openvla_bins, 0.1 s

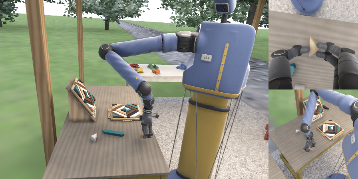R 77 315 1313, -6 93 36, 20 36 -91, 17, tips 0 -20 158, 15 19 160, -15 19 160. Base. Camera 1659, 6 -93 -35

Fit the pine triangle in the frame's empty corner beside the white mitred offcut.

126 120 145 128 117 124 3 128 128 128 128 128 128 128 128 128 128 128 128
